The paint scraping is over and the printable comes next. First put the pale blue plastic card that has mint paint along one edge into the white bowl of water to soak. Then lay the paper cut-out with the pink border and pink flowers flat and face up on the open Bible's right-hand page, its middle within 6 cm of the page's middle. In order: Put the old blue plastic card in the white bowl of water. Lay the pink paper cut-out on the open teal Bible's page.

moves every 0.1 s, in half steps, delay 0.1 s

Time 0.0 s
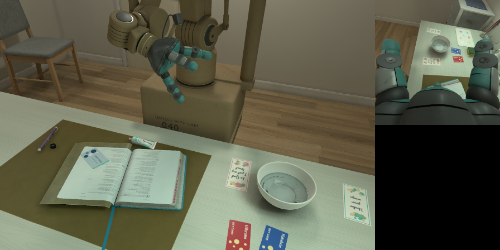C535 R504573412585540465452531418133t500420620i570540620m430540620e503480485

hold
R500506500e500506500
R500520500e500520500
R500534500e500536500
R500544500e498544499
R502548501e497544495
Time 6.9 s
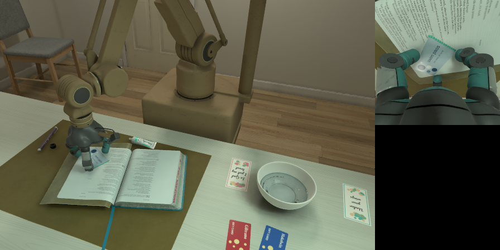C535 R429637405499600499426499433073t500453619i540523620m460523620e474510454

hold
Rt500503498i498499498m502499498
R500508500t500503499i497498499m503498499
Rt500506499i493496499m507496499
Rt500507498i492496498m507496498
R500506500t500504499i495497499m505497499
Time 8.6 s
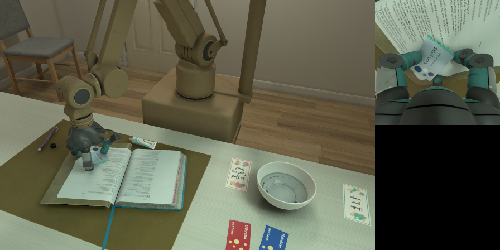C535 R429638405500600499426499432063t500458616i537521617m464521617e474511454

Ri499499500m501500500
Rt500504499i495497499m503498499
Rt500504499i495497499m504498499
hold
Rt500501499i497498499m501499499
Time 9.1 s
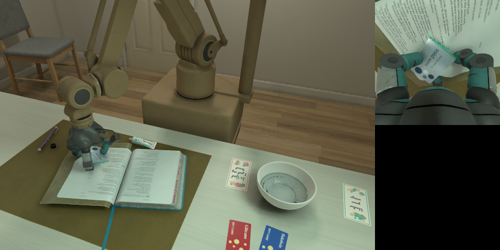C535 R429638405500600499426499432058t500461615i536521616m467519616e474511454

hold
Ri499499499m499501500
hold
hold
hold
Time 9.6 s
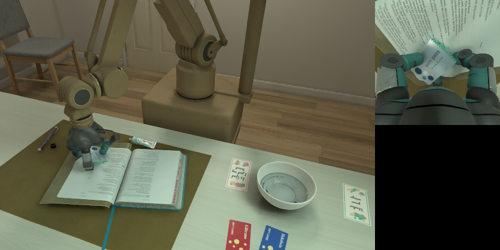C535 R429639405500600499426499432058t500461614i535520615m466519615e473511454

R500500500
Rt500499500m499501500
hold
hold
hold
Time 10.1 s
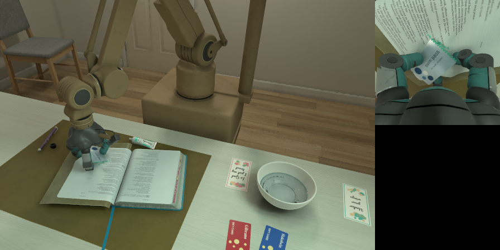C535 R429639405500600500426499432059t500461614i535520615m465520615e474511454

Rt500501500m501500500
Rt500503499i496498499m503498499
Rt500502497i498499497m501499497
R500498500t500504496i497498496m503499496
Rt500504497i497499496m502499496
Rt500504498i497498497m503498497
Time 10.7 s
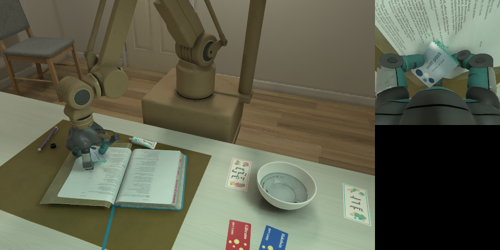C535 R429638405500600500426499432051t500465611i532518612m468518612e474511454

Rt500500499i500500499m500500499
Rt500502498i497498498m503498498
Rt500501500i499499499m501499499
R500498500t500501500i499500500
R500496500t500502500i497499499m503498499
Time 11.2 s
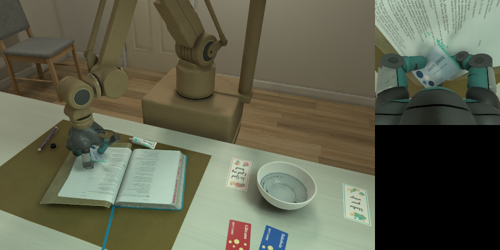C535 R429638405500600500426499432047t500467609i530517610m470517610e474511454

Rt500501500i499499500m501499500
Ri498499499m502499499
Rt500502499i497498498m503498498
Rm502499499
Ri499499500
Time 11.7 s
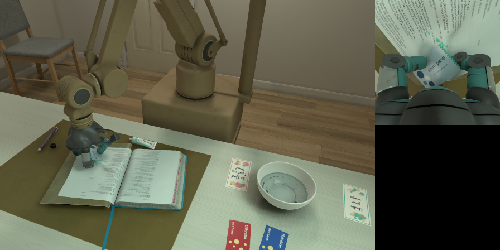C535 R429638405500600500426499432041t500469609i527515608m473516609e474511454

Rt500498501i501501501m499501501
hold
hold
hold
hold
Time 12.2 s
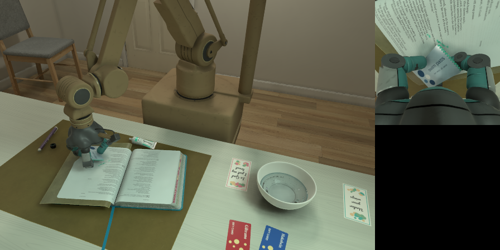C535 R429638405500600500426499432043t500468610i528516609m472516609e474511454

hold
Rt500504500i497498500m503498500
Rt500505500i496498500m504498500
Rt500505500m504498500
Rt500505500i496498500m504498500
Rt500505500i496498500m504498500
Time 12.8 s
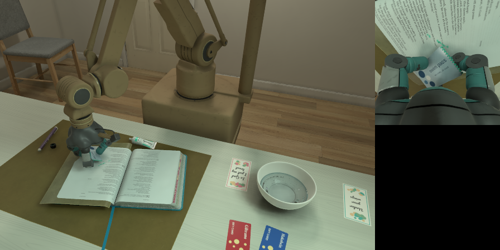C535 R429638405499600500426499432036t500472610i525514609m475514610e474511454

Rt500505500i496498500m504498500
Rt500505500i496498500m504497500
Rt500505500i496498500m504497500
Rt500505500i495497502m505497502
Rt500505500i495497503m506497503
